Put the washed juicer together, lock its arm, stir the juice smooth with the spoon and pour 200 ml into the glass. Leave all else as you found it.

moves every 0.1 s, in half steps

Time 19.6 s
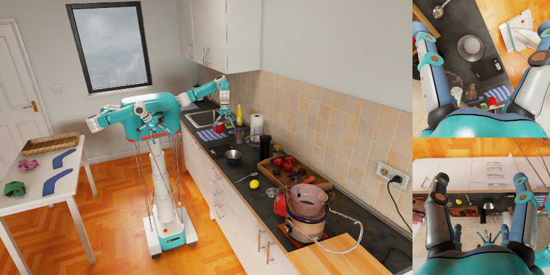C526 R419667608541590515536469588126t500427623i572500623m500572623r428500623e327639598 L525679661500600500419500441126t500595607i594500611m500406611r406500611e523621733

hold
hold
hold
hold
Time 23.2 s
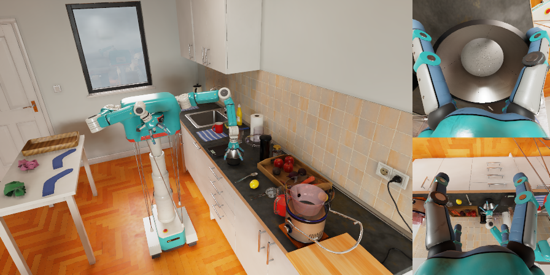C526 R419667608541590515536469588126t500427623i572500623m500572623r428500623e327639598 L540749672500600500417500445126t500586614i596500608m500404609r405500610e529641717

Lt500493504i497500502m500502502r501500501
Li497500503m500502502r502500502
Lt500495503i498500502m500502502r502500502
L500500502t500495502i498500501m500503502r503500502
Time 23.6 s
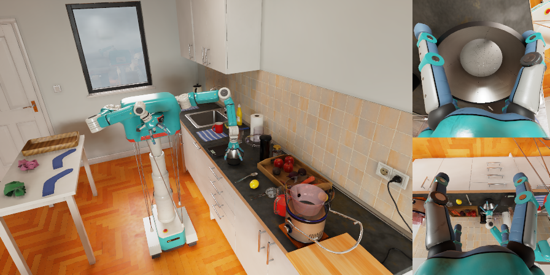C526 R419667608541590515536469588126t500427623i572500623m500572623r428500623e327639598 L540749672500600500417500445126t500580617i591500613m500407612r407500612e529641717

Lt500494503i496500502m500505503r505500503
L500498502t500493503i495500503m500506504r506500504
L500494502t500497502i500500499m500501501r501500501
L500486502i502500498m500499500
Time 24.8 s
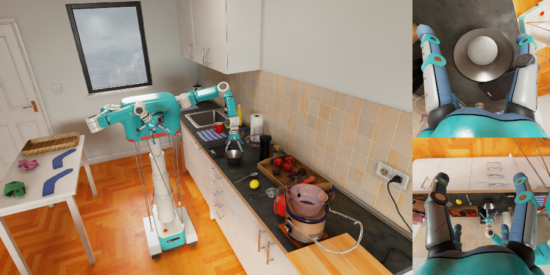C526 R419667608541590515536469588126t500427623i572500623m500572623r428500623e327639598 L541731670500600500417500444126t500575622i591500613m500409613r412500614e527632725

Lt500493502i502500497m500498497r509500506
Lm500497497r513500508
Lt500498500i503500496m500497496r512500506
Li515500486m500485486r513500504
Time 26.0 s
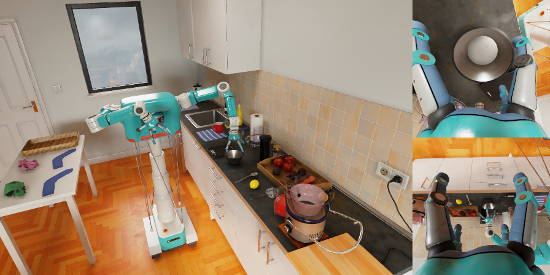C526 R419667608541590515536469588126t500427623i572500623m500572623r428500623e327639598 L541731671500600500417500444126t500570623i592500611m500408611r434500624e527632725

Lt500499500i488500508m500512508
Li488500508m500512508
Lt500512496i487500508m500513508
Li488500506m500512506
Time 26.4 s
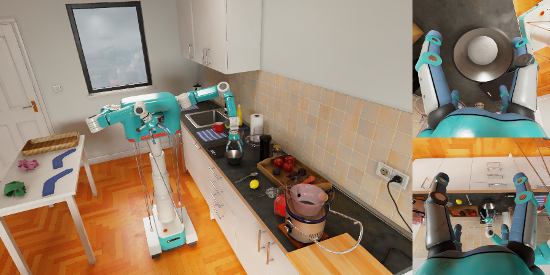C526 R419667608541590515536469588126t500427623i572500623m500572623r428500623e327639598 L541731671500600500417500444126t500571622i579500620m500421620r433500623e527632725

Li488500504m500512504
Lt500494503i492500503m500508503r510500502
Lt500496503i501500500m500499500r500500499
Lt500491503i498500500m500502500r498500499
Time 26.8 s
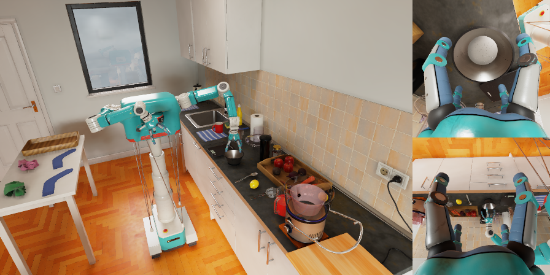C526 R419667608541590515536469588126t500427623i572500623m500572623r428500623e327639598 L541731671500600500417500444126t500575622i569500624m500431624r438500624e527632725

Lt500494501
Lt500494501
Lt500495502i493500502m500507502r507500502
Lt500501500i499500501m500501501r503500501
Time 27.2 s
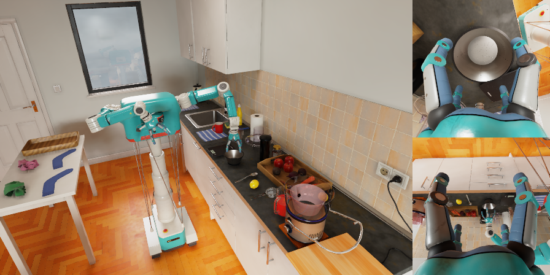C526 R419667608541590515536469588126t500427623i572500623m500572623r428500623e327639598 L541731671500600500417500444120t500568624i566500624m500434624r435500623e527632725

Lt500514494i514500495m500486495r487500496
Lt500526485i528500486m500472486r470500487
Lt500525484i528500484m500472484r469500484
Lt500515489
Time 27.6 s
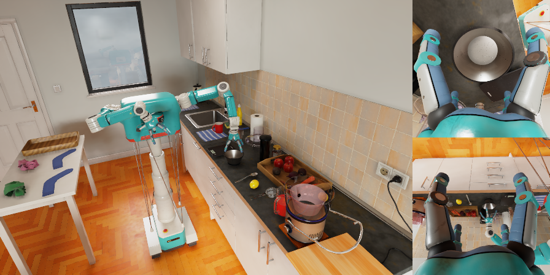C526 R419667608541590515536469588126t500427623i572500623m500572623r428500623e327639598 L541731671500600500417500444126t500590612i587500615m500413615r412500615e527632725

Li509500493m500491493r491500493
hold
hold
L498504504
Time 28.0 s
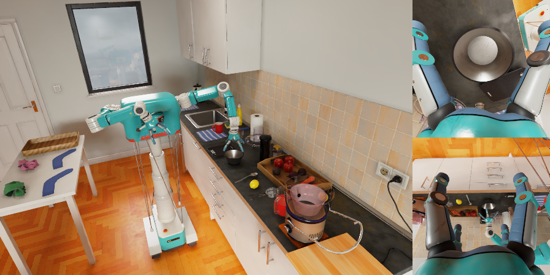C526 R419667608541590515536469588126t500427623i572500623m500572623r428500623e327639598 L541731671500600500417500444126t500596607i595500609m500405609r404500608e527632725

L498518508
L497534510
L497548510
L496552508
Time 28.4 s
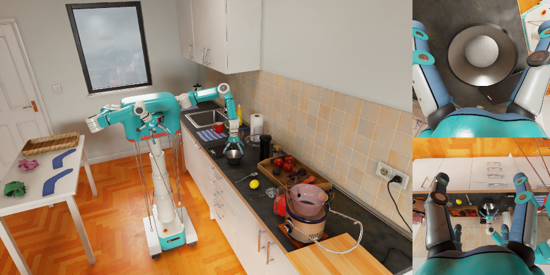C526 R419667608541590515536469588126t500427623i572500623m500572623r428500623e327639598 L540738672500600500417500444126t500596607i595500609m500405609r404500608e528635723

L498550504
L498540502
L500526502
L500514502
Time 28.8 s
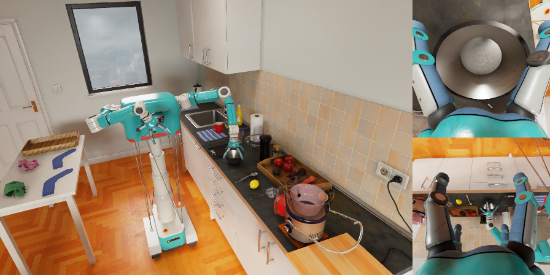C526 R419667608541590515536469588126t500427623i572500623m500572623r428500623e327639598 L540747673500600500417500444126t500596607i595500609m500405609r404500608e529639718

hold
hold
Lt500500499i499500501m500501501
Lt500492506i490500507m500510507r509500506
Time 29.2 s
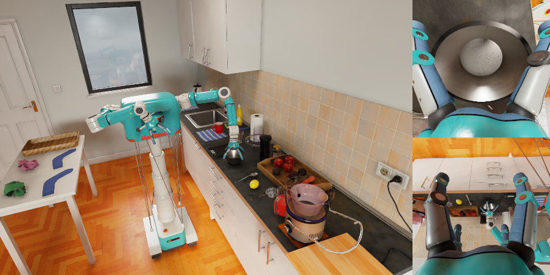C526 R419667608541590515536469588126t500427623i572500623m500572623r428500623e327639598 L540748673500600500417500444126t500596607i595500609m500405609r404500608e529640718

Lt500489509i487500509m500513509r512500508
Lt500488509r511500507
Lt500488508i491500506m500509506r510500506
Lt500488508i487500507m500501501r510500507
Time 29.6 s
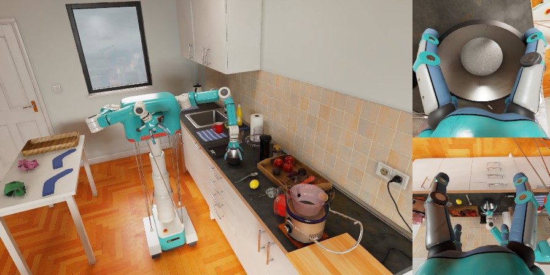C526 R419667608541590515536469588126t500427623i572500623m500572623r428500623e327639598 L540748673500600500417500444126t500583617i583500617m500416616r415500615e529640718

Lt500499501i497500501m500503502r502500501
Lt500495502i487500505m500516507r512500506
Lt500487504i476500508m500530510r525500509
Lt500481506i468500509m500535510r532500510
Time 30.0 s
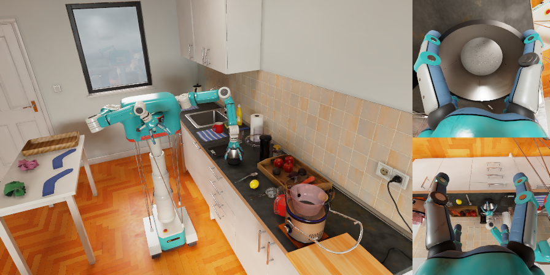C526 R419667608541590515536469588126t500427623i572500623m500572623r428500623e327639598 L540748673500600500417500444126t500581618i580500618m500418617r416500616e529640718

Lt500482507
hold
hold
hold
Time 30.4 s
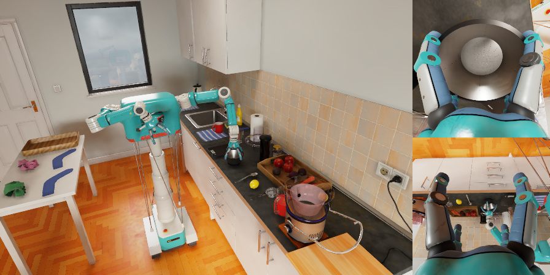C526 R419667608541590515536469588126t500427623i572500623m500572623r428500623e327639598 L540748672500600500417500444126t500581618i580500618m500419618r418500617e529640718

L498494502
L500486502
L500470502
L498452500
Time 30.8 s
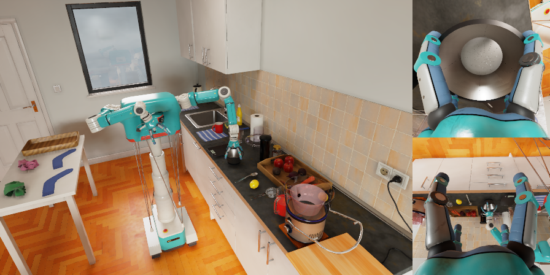C526 R419667608541590515536469588126t500427623i572500623m500572623r428500623e327639598 L540745673500600500417500444126t500581618i580500618m500419618r418500617e529638720

L498432500
L498420496
L495412482e493468520
L490406469500502500500e493470510
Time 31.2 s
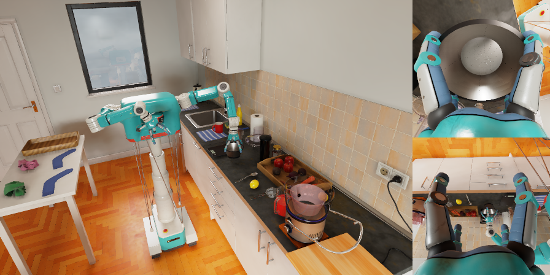C526 R419667608541590515536469588126t500427623i572500623m500572623r428500623e327639598 L539729671500600500417500444126t500581618i579500618m500419618r418500617e527632726

L486404459500504500500e492472502
L481404453
L481404449500504500500
L481404449
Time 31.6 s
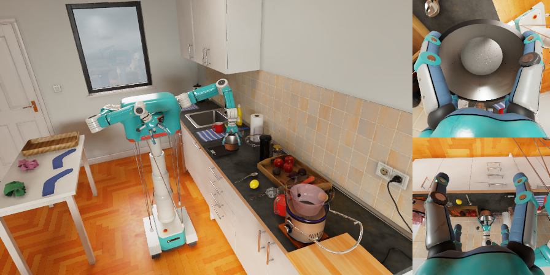C526 R419667608541590515536469588126t500427623i572500623m500572623r428500623e327639598 L536709660500600500416500446126t500581618i579500618m500419618r418500617e526626725

L483404449500502502500
L483404447500504502500
L481404449500504500500
L481404449500504500500e486468459
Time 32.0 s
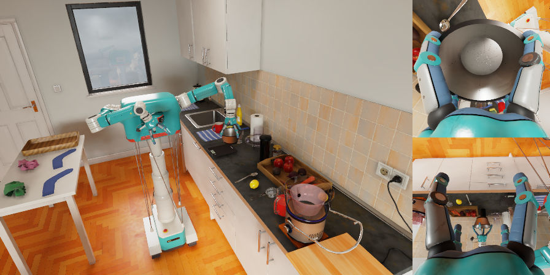C526 R419667608541590515536469588126t500427623i572500623m500572623r428500623e327639598 L533689649500600500415500448126t500581618i579500618m500419618r418500617e524621719

L483406449
L481408451500504500500
L484424463
L490446475500502500500
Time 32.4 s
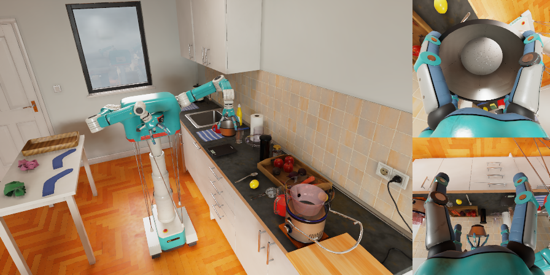C526 R419667608541590515536469588126t500427623i572500623m500572623r428500623e327639598 L530670638500600500413500450126t500581618i579500618m500419618r418500617e520615709

L495470488
hold
Lm499531509r529501509
hold
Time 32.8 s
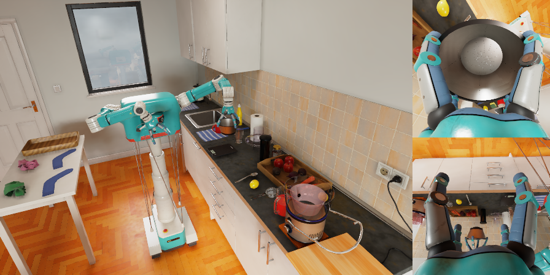C526 R419667608541590515536469588126t500427623i572500623m500572623r428500623e327639598 L529667636500600500413500450126t500581618i579500618m500419618r418500617e520614707

hold
hold
B502500501
Li469501508m499531509r528501509 B510500505
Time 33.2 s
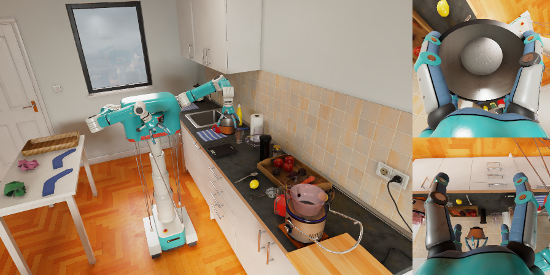C526 R419667608541590515536469588126t500427623i572500623m500572623r428500623e327639598 L529667636500600500413500450126t500581618i579500618m500419618r418500617e520614707

B520500511
Li469501508m499531509r529501509 B529501519
Li470501508m499531509r529501509 B538501524
Li470501508m499531509r529501509 B547502527
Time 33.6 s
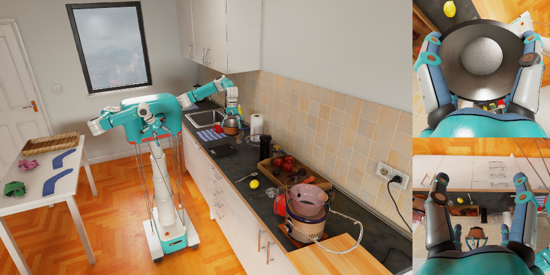C526 R428667598540590517531469590126t500427623i572500623m500572623r428500623e337639584 L537667632500600500416500446126t500581618i579500618m500419618r417500617e524614702

Li470501508m498531509r529501509 B555503528
Li470501508m498531509r529501509 B560504529
R504500498 Li470501508m498531509r529501509 B564504528
Li470501508m498531509r529501509 B566505528
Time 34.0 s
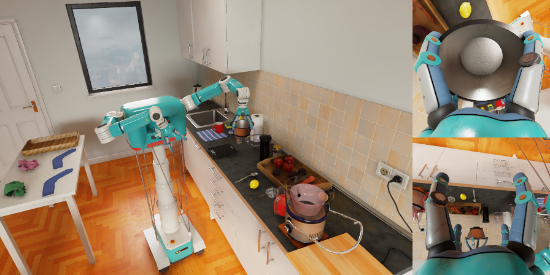C526 R449667579538590521521469593126t500427623i572500623m500572623r428500623e360639555 L554667625500600500422500437126t500581618i579500618m500419618r418500617e533614693

Li470501508m498531509r529501509 B566506525
Li470502508m498531509r529501509 B565506520
L500496502t499482506i470502508m498531509r529502509 B562507513
R498498500 Lt499482506i470502508m498531509r529502509 B557507511
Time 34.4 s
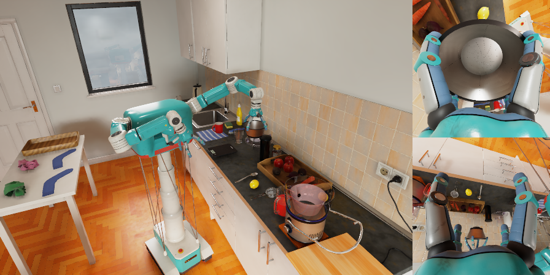C526 R475667561535590526510469595126t500427623i572500623m500572623r428500623e389639526 L573667619500600501430500428126t500581618i579500618m500419618r418500616e544614685

L496494504t499482506i470502508m498531509r529502509 B551507506
Lt499483506i470502508m498531509r529502509 B543508500
Lt499483507i470502509m498531509r529502510 B535508495
Lt499483507i470502509m498531509r529502510 B526509490
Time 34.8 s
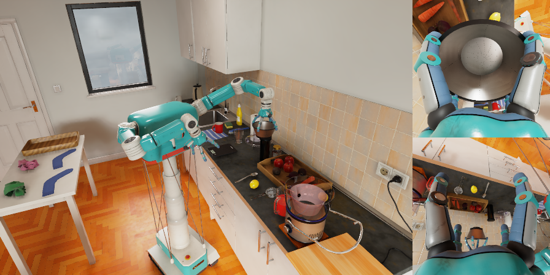C526 R492668551533590528503469595126t500427623i572500623m500572623r428500623e409639509 L586667616500600501436500423126t500580618i579500618m500419618r418500616e552614679

Lt499482507i470502509m498531509r529502510 B516509485
Lt499482507i470502509m498531509r529502510 B509509481
Lt499482507i470502509m498531509r529502510 B512509482
Lt499482506i469502508m498531509r529502509 B522508481
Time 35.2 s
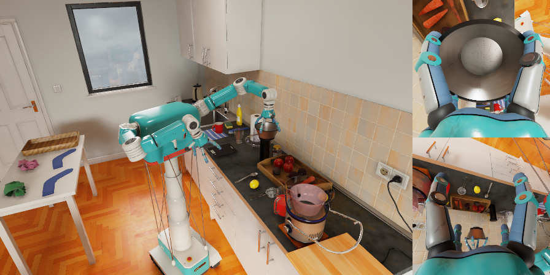C526 R494667546534590528504469595126t500427623i572500623m500572623r428500623e411639506 L588666610500600500435500424126t500581618i579500619m500419618r417500617e556614673

L506500496t499482506i470502508m497531509r529502509 B533507469
R507502490 Lt499482506i470502508m497531509r529502509 B543505454
Lt499483506i470502508m497531509r529502509 B552503441
L498496492t499483507i470502509m497531509r529502510 B559501435
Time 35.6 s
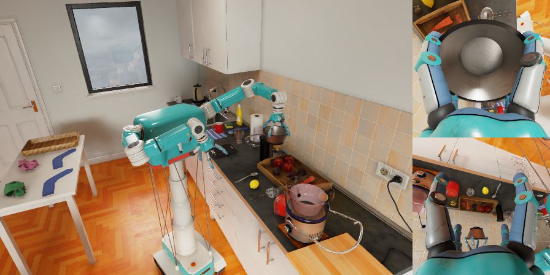C526 R501667529535590526509469595126t500427623i572500623m500572623r428500623e416639493 L599667588500600500431500428126t500580618i579500619m500419618r418500616e569614653

R498498500 Lt499483507i470502509m497531509r529502510 B564499437
Lt499482507i470502509m497531509r529502510 B566496441
Lt499482507i470502509m497531509r529502510 B566495444
Lt499482506i470502508m497531509r529502509 B563494453
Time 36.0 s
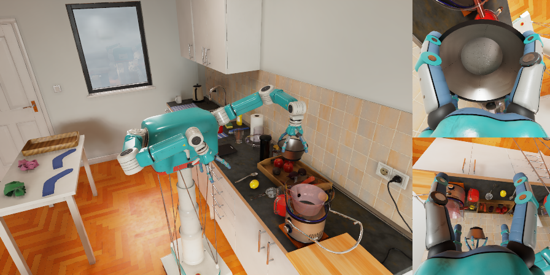C526 R503667497539590520524469592126t500427623i572500623m500572623r428500623e412639476 L609667539500600500420500440126t500581618i579500619m500419618r417500617e590614608

Lt499482506i470502508m497531509r529502509 B558492465
L496494508t499482506i470502508m497531509r529502509 B551491477
Lt499482507i470502509m497531509r529502510 B541490492
R498494508 L499494510t499482507i470502509m497531509r529502510 B530489504
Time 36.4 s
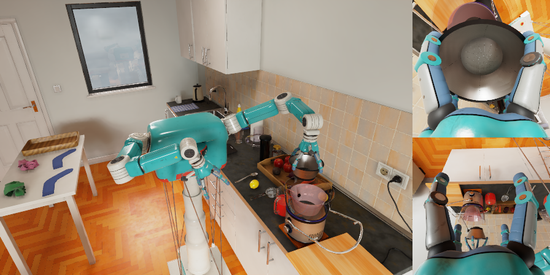C526 R500668471541590515537469588126t500427623i572500623m500572623r428500623e408639463 L611667497500600501413500451126t500580618i579500619m500419618r418500616e602614570

R499494512 L499492512t499482507i470502509m497531509r529502510 B518488512
L499492512t499482507i470502509m497531509r529502510
Lt499482507i470502509m497531509r529502510
Lt499482507i470502509m497531509r529502510
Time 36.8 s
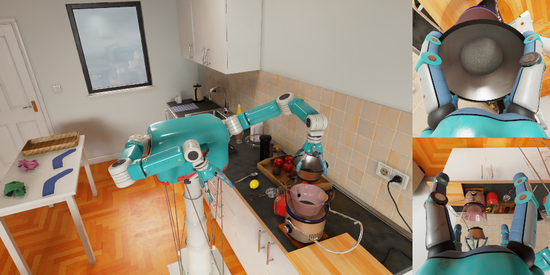C526 R504667469541590516534469589126t500427623i572500623m500572623r428500623e412639457 L614667498500600500414500449126t500581618i579500619m500419618r417500617e603614569

Lt499482506i470502508m497531509r529502509
Lt499482506i470502508m497531509r529502509
Lt499482506i470502508m497531509r530502509
Lt499482507i470502509m497531509r529502510
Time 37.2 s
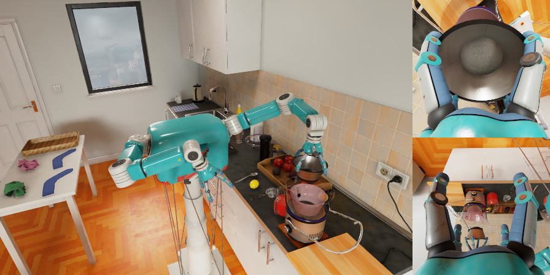C526 R504668468541590516535469589126t500427623i572500623m500572623r428500623e412639457 L614667497500600501414500449126t500580618i579500619m500419618r418500616e603614569

Lt499482507i470502509m496531509r529502510
Lt499482507i470502509m496531509r529502510
Lt499482507i470502509m496531509r530502510
L500500500t499482507i470502509m496531509r530502510 B500500500
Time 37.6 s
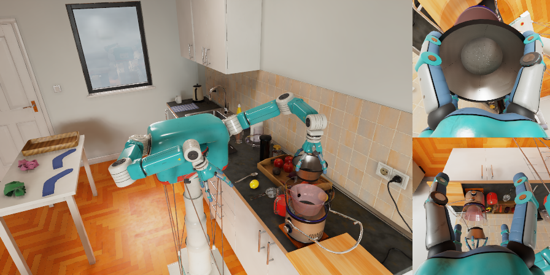C526 R503667468541590516535469589126t500427623i572500623m500572623r428500623e412639457 L613667498500600500414500449126t500581618i579500619m500419618r417500617e603614569

L502508496t499482507i470502509m496531509r530502510
L501520488t499482507i470502509m496531509r530502510
L505536480t499482507i470502509m496531509r530502510
L507550478t499482507i470502509m496531509r530502510
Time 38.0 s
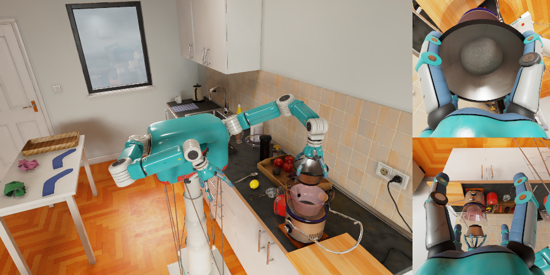C526 R503667468541590515535469589126t500427623i572500623m500572623r428500623e412639457 L614672495500600500414500449126t500581618i579500619m500419618r417500617e603616565

L503556488t499481507i470502509m496531509r530502510
L500550498t499481506i470503508m496531509r530502509
L498534502t499482506i470503508m496531509r529502509
L498520502498500500500t499482506i470503508m496531509r529502509
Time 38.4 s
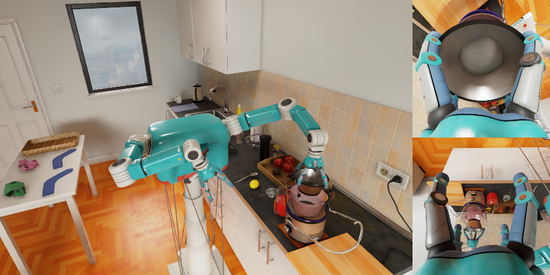C526 R503667468541590515535469589126t500427623i572500623m500572623r428500623e412639457 L615684493500600500414500449126t500580618i579500619m500419618r418500617e604620563

Lt499482507i471503509m496531509r529502510
L500498502t499482507i471503509m496531509r529502510
Lt499482507i471503509m496531509r529502510
Lt499482507i471503509m496531509r530502510
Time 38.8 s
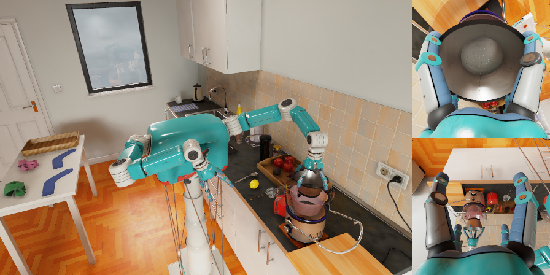C526 R503667468541590515535469589126t500427623i572500623m500572623r428500623e412639457 L615685493500600500414500449126t500581618i580500619m500419618r417500617e604621563

Lt499482507i471503509m496531509r530502510
Lt499482507i471503509m496531509r530503510
L498506500t499481507i471503509m496531509r530503510
L496520498t499481507i471503509m496531509r530503510
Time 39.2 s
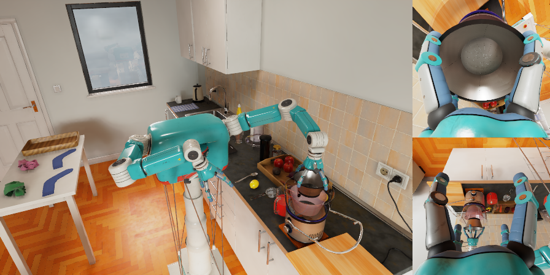C526 R503667468541590515535469589126t500427623i572500623m500572623r428500623e412639457 L615686493500600500414500449126t500581618i580500619m500419618r418500617e604621563

L494538498t499482506i471503508m496531509r530503509
L496552498t499482506i471503508m496531509r530503509
L498550500t499482506i471503508m496531509r530503509e501514486
L498538500t499482507i471503509m496531509r529503510
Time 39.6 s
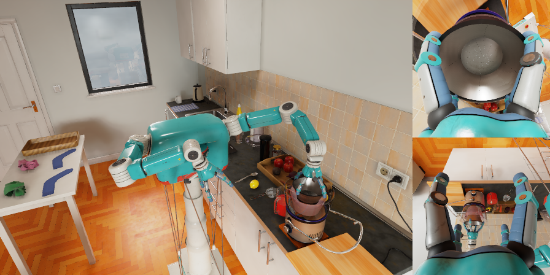C526 R504667468541590515535469589126t500427623i572500623m500572623r428500623e412639457 L614697492500600500414500450126t500580618i579500619m500419618r418500617e605625561

L498520502t499482507i471503509m496531509r529503510
Lt499482507i471503508m496531509r529503509
Lt498482507i471503509m496531509r530503510
L498494502t498482507i471503509m496531509r530503510
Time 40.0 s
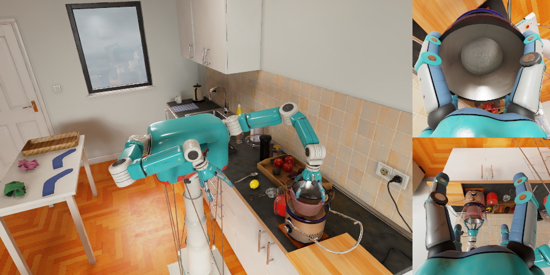C526 R503667468541590515535469589126t500427623i572500623m500572623r428500623e412639457 L614700492500600500414500450126t500581618i579500619m500419618r418500617e605626560

Lt498481507i471503508m496531509r530503509
Lt498481507i471503509m496531509r530503510
Lt498482507i471503509m496531509r530503510
L500498502t498482506i471503508m496531509r530503509
L500500502t498482507i471503509m496531509r530503510
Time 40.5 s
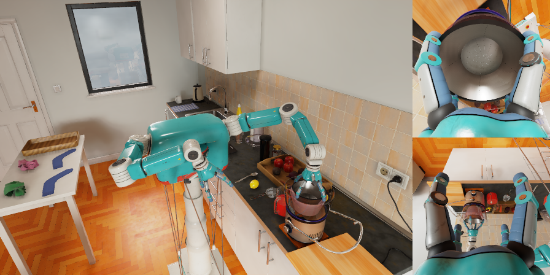C526 R503667468541590515535469589126t500427623i572500623m500572623r428500623e412639457 L614700492500600500414500450126t500580618i579500619m500419618r418500617e605626560

L498504502t498482507i471503509m496531509r530503510
L498506502t498482507i471503509m496531509r530503510
L498506502t498482507i471503509m496530509r530503510
L498506502t498482507i471503509m496530509r530503510
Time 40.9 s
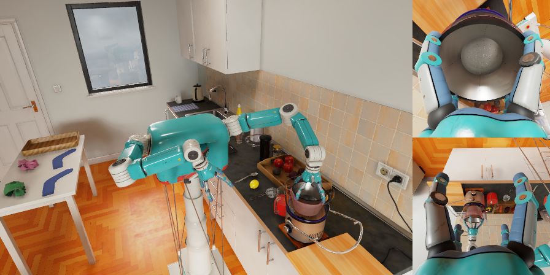C526 R503667468541590515535469589126t500427623i572500623m500572623r428500623e412639457 L614702492500600500414500450126t500581618i580500619m500419618r418500617e605627560

L498506502502498500500t498481507i471503508m496530509r530503509
L500506502t498481507i471503508m496530509r530503509
L500508504500500500500t498482506i471503508m496531509r530503509
L500496502500500500500t498482506i471503508m496531509r529503509
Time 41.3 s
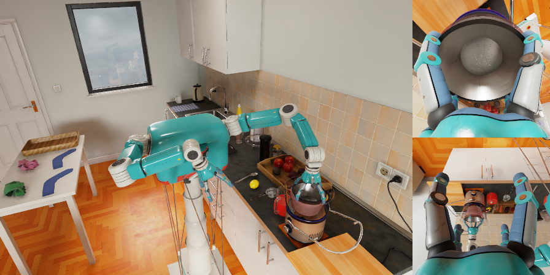C526 R503667468541590515535469589126t500427623i572500623m500572623r428500623e412639457 L614703492501600500414500449126t500580618i580500618m500419618r418500617e605627559

Lt498482506i471503508m496531509r529503509
L500498502t498482507i471503509m496531509r529503510
Lt498482507i472503509m496531509r529503510
Lt498482507i472503509m496531509r529503510
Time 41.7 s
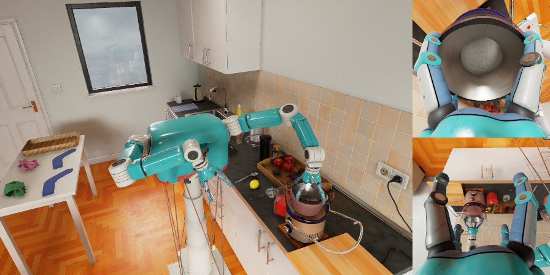C526 R503667468541590515535469589126t500427623i572500623m500572623r428500623e412639457 L614703492501600500414500449126t500580618i580500618m500419618r418500617e605627559

Lt498482507i471503509m496531509r530503510
Lt498483506i473503508m497529509r529503509
L498498504t499492504i487501506m498514506r513501506
Lt500501500i500500501m500500501r499500500
Lt500502499i501500499m500499499r498500499
